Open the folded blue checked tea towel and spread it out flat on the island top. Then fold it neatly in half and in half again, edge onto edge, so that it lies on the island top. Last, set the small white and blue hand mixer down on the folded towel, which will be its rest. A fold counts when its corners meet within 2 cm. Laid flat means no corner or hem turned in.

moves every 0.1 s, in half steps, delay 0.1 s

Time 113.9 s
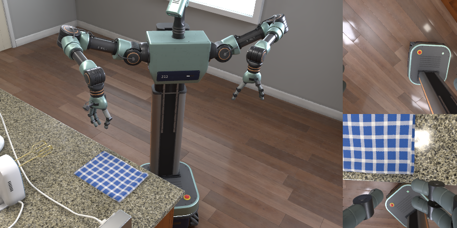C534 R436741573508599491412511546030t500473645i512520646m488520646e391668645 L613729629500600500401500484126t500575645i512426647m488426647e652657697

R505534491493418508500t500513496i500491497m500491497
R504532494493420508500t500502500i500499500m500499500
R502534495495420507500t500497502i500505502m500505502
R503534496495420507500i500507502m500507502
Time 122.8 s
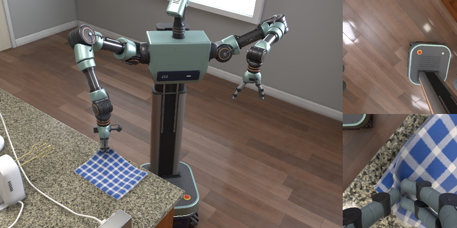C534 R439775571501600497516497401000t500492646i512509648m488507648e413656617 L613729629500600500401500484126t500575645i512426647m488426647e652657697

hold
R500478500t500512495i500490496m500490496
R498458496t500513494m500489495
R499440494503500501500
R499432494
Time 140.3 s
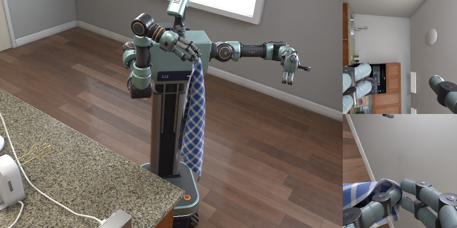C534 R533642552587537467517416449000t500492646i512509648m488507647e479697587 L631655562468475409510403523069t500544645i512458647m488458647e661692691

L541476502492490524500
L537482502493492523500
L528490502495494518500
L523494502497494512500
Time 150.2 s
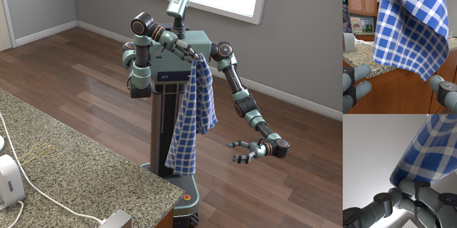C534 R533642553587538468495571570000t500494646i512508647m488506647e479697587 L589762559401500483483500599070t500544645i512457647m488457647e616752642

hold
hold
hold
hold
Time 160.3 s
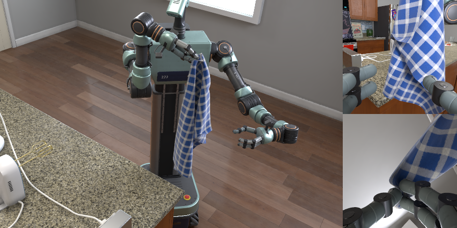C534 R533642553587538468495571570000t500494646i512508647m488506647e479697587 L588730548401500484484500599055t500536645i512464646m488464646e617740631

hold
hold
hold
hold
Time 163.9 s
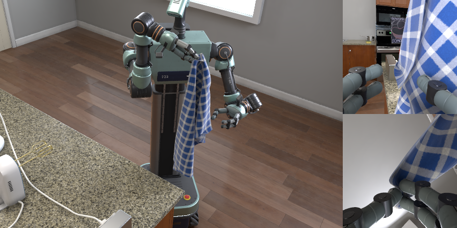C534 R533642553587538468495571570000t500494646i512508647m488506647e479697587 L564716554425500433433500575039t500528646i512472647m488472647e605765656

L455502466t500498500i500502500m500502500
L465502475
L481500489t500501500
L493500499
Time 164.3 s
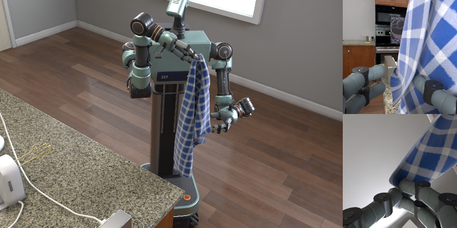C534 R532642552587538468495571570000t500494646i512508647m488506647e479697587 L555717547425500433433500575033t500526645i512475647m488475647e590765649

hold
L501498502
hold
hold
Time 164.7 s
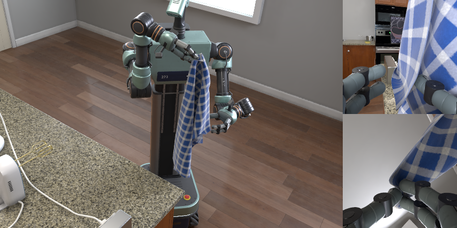C534 R533642553587538468495571570000t500494646i512508647m488506647e479697587 L555717547425500433433500575034t500526645i512475647m488475647e589765649

hold
hold
Lt500496500i500504500m500504500
Li500505500m500505500
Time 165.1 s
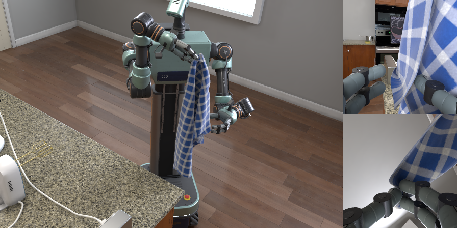C534 R533642553587538468495571570000t500494646i512508647m488506647e479697587 L555717547425500433433500575034t500526645i512475647m488475647e589765649

Lt500496500i500505500m500505500
Lt500496500i500505500m500505500
Lt500496500i500505500m500505500
Lt500496500i500505500m500505500
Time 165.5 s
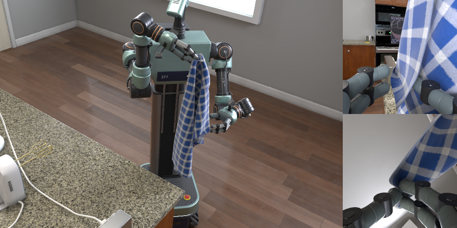C534 R533642553587538468495571570000t500494646i512508647m488506647e479697587 L555717547425500433433500575022t500521645i512481647m488481647e589765649

Lt500496500i500505500m500505500
Lt500496500i500505500m500505500
Lt500496500i500505500m500505500
Lt500496500i500505500m500505500
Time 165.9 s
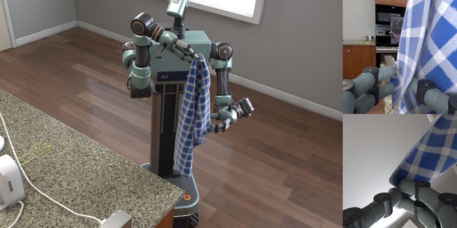C534 R533642553587538468495571570000t500494646i512508647m488506647e479697587 L555717547425500433433500575012t500516645i512487647m488487647e589765649

Lt500496500i500505500m500505500
Lt500496500i500505500m500505500
Lt500496500i500505500m500505500
Lt500496500i500506500m500506500
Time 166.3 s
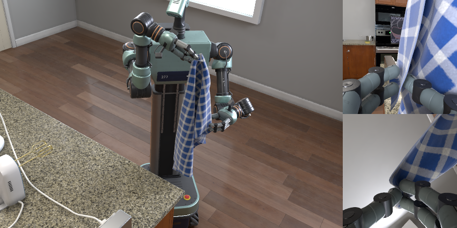C534 R533642553587538468495571570000t500494646i512508647m488506647e479697587 L555717547425500433433500575001t500511645i512492647m488492647e589765649

Lt500496501i500506500m500506500
Lt500496500i500505499m500505499
Lt500494499m500504499
Lt500497499i500503499m500503499
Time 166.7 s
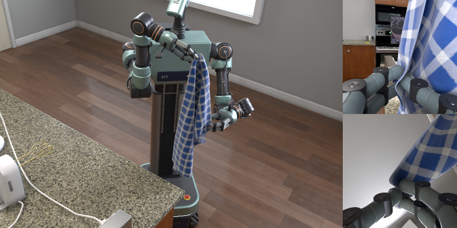C534 R533642553587538468495571570000t500494646i512508647m488506647e479697587 L555717547425500433433500575000t500509647i512496648m488496648e589765649

Lt500493497i500507497m500506497
Lt500488494i500510495m500510495
Lt500486493i500513494m500512494
hold
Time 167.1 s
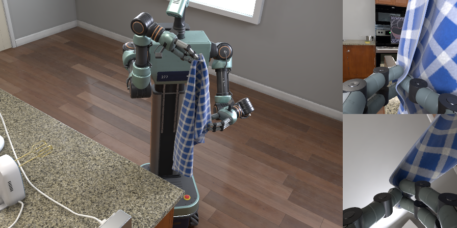C534 R533642553587538468495571570000t500494646i512508647m488506647e479697587 L555717547425500433433500575000t500508646i512496647m488497647e589765649

hold
Li500511495
hold
L502498504
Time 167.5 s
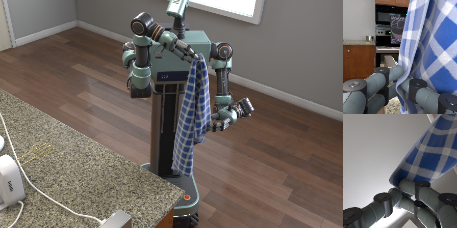C534 R533642553587538468495571570000t500494646i512508647m488506647e479697587 L555717547425500433433500575000t500508646i512497647m488497647e589765649

hold
hold
hold
hold
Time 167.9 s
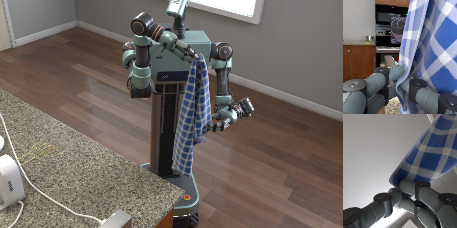C534 R533642553587538468495571570000t500494646i512508647m488506647e479697587 L556717547425500433433500575000t500508646i512497647m488497647e589765649

hold
hold
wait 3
R480498505498502496500t500512495i500490496 L503486501491502491500
R460498508499502494500t500512494m500489495 L506472499480502481500
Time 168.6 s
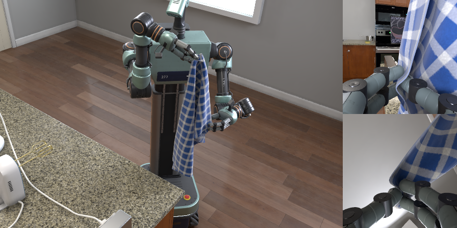C534 R532642553587538468495571570000t500494646i512508647m488506647e479697587 L556717547425500433433501575000t500508646i512497647m488497647e589765649

R437502513498502492500 L506456499467502469500
R424506517497502493500t500512494 L506446499458504460500
R418514524495504494500 L509434500452504452500
R422522531 L509428500449504449500
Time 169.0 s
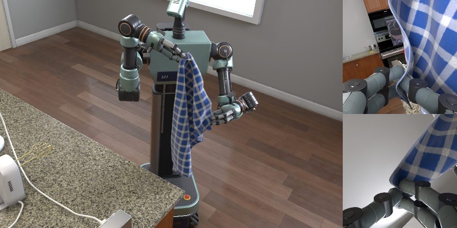C534 R519643555588533465501573568000t500494646i512508647m488506647e467701586 L557707546424502435440536571000t500508646i512497647m488497647e593761643

R433528537497502499500 L507426501446504448500
R444532536496500502500 L508424503444506449500
R456540537498498505500 L507422505444506449500
R467542536501498506500 L505424506445506451500
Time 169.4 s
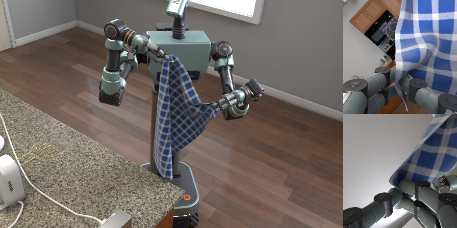C534 R505650562587531462502575567000t500494646i512508647m488506647e447709589 L559691546423505436465580549000t500507646i512498647m488497647e598752633

R476546534503498505500 L503420507445506451500
R485548529503498505500 L501418511445506451500
R494548525503496505500 L500420513446504453500
R502548523504496503500 L500424513449504454500
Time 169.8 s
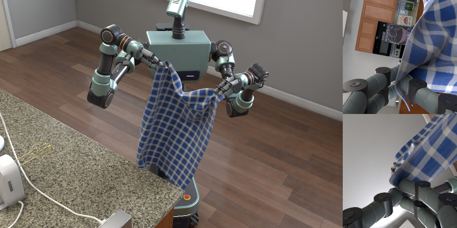C534 R500660568586536464498574568000t500494646i512508647m488506647e433715595 L559675547423508437500599513000t500507646i512499647m488497647e600741623

R510548520505496502500 L497422512448506452500
R514546515507496501500 L495426512450508453500
R518550509506496499500 L491426509451508455500
R520552508504496498500 L487428506454508456500
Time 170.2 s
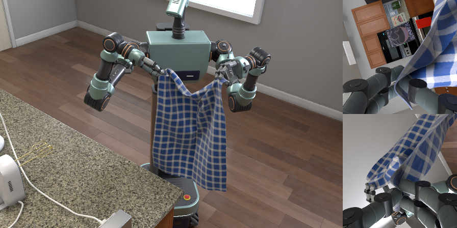C534 R502671572587538468495571571000t500494646i512508647m488506647e428722600 L558659549423512437534591475000t500507645i512499647m488497647e600728615

R517552507504496500500 L481432507457510457500
R516552506503496501500 L475432508459512458500
R516554501 L469434509459514458500
R515558499 L462438509461514457500
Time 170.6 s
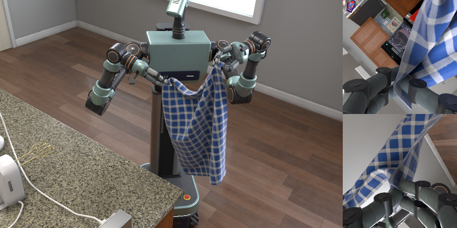C534 R506683572588538471494569572000t500494646i512508647m488506647e428732605 L554644550422517439556563446000t500507645i512499647m488497647e596712609

R512560497498500501500 L457442512461516457500
R513560494 L451442517463518456500
R511558490497502499500 L450448520466518458500
R508554489496504502500 L451456522470518461500
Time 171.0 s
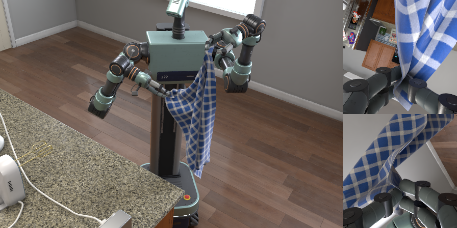C534 R509696570588538471494570571000t500494646i512508647m488506647e429742613 L544632552422526444562525426000t500507645i512499647m488497647e589696606

R505544491496504502500 L460468519476514469500
R504530494498504501500 L472476516483510479500
R503516496 L486486509493506490500
hold
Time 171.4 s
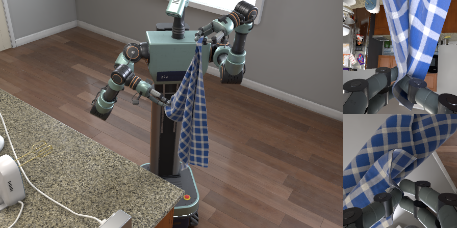C534 R510705568587537467496571570000t500494646i512508647m488506647e430749619 L535627556423534447557500418000t500507645i512499647m488497647e582684606

Rt500513494i500489495 L504498503498500501500
hold
hold
L503496505
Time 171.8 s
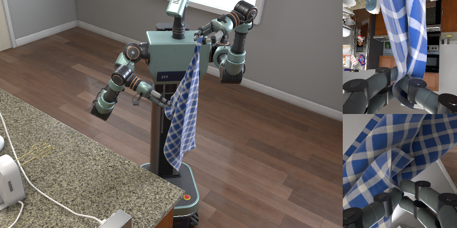C534 R510705568587537467496571570000t500494646i512508647m488506647e430749619 L535627555422534447557500418000t500507645i512498647m488497647e581684606

hold
hold
hold
hold
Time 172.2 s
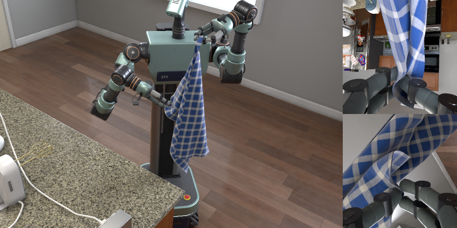C534 R510705568587537467496571570000t500494646i512508647m488506647e430749619 L535627556422534447557500418000t500507645i512498647m488497647e581684606

hold
hold
hold
hold
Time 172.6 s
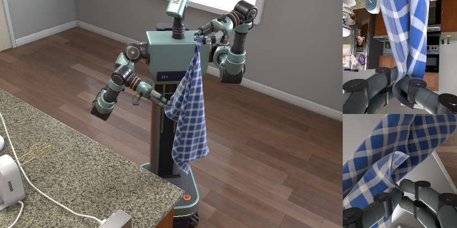C534 R510705568587537467496571570000t500494646i512508647m488506647e430749619 L535627556422534447557500418000t500507645i512498647m488497647e581684606

hold
hold
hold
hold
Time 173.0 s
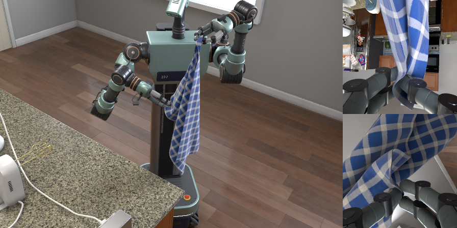C534 R510705568587537467496571570000t500494646i512508647m488506647e430749619 L535627556422534447557500418000t500507645i512498647m488497647e581684606

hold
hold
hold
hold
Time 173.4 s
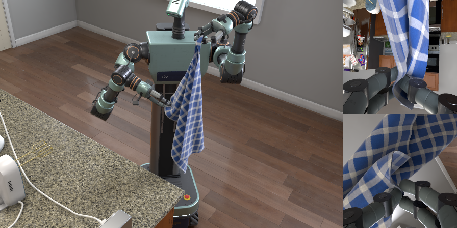C534 R510705568587537467496571570000t500494646i512508647m488506647e430749619 L535627556422534447557500418000t500507645i512498647m488497647e581684606

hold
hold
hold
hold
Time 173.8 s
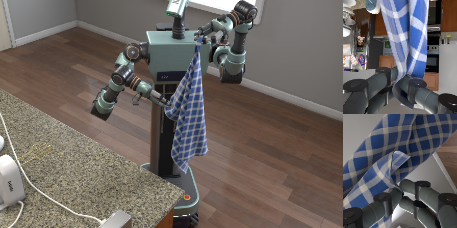C534 R510705568587537467496571570000t500494646i512508647m488506647e430749619 L535627556422534447557500418000t500507645i512498647m488497647e581684606

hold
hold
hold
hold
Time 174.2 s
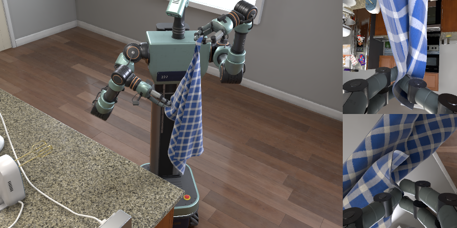C534 R510705568587537467496571570000t500494646i512508647m488506647e430749619 L535627556422534447557500418000t500507645i512498647m488497647e581684606

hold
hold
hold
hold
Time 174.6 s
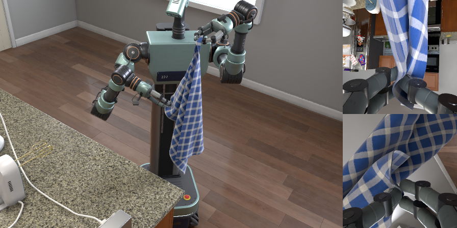C534 R510705568587537467496571570000t500494646i512508647m488506647e430749619 L535627556422534447557500418000t500507645i512498647m488497647e581684606

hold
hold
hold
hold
